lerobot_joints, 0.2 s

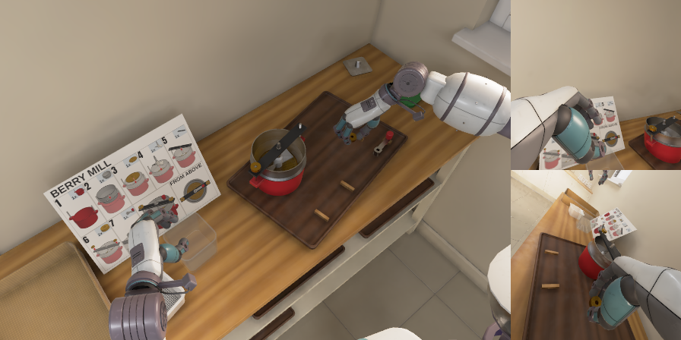R joints 82 45 -68 89 96 -62 -50, 752 -152 138, 12 1 -99, 13 99 2, 20, tips 22 37 153, 33 77 154, 8 80 154. L joints -1 44 42 135 65 -64 36, 519 437 309, 45 -46 -76, -89 -30 -34, 36, tips 22 -28 153, 34 -84 154, 9 -85 154. Torso joints 525. Base. Camera 65 381 1146, 54 -17 -82, -32 -95 -2
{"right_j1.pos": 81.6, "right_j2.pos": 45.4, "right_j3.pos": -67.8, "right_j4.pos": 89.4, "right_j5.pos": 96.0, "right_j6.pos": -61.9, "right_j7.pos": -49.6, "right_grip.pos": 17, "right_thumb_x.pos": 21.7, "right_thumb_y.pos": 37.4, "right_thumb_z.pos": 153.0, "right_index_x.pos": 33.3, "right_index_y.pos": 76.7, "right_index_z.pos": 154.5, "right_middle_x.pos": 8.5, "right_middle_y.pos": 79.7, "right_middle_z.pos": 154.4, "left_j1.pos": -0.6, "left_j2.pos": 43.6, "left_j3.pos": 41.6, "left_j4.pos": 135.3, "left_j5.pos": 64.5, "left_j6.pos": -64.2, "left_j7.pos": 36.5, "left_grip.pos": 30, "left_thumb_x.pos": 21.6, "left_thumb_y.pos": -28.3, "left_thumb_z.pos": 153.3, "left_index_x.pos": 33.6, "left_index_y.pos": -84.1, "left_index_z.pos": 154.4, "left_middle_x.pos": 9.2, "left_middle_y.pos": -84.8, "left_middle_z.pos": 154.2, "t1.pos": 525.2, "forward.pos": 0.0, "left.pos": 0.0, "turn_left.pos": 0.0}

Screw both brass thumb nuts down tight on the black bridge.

{"right_j1.pos": 84.1, "right_j2.pos": 41.9, "right_j3.pos": -67.3, "right_j4.pos": 88.8, "right_j5.pos": 93.5, "right_j6.pos": -62.1, "right_j7.pos": -45.8, "right_grip.pos": 5, "right_thumb_x.pos": 22.6, "right_thumb_y.pos": 50.4, "right_thumb_z.pos": 149.6, "right_index_x.pos": 32.4, "right_index_y.pos": 71.4, "right_index_z.pos": 152.8, "right_middle_x.pos": 8.3, "right_middle_y.pos": 73.0, "right_middle_z.pos": 151.5, "left_j1.pos": 1.0, "left_j2.pos": 48.8, "left_j3.pos": 36.4, "left_j4.pos": 136.1, "left_j5.pos": 59.7, "left_j6.pos": -65.0, "left_j7.pos": 35.6, "left_grip.pos": 25, "left_thumb_x.pos": 21.6, "left_thumb_y.pos": -32.1, "left_thumb_z.pos": 152.7, "left_index_x.pos": 33.5, "left_index_y.pos": -83.2, "left_index_z.pos": 154.4, "left_middle_x.pos": 9.2, "left_middle_y.pos": -84.1, "left_middle_z.pos": 154.2, "t1.pos": 525.2, "forward.pos": 0.1, "left.pos": -0.1, "turn_left.pos": 0.0}
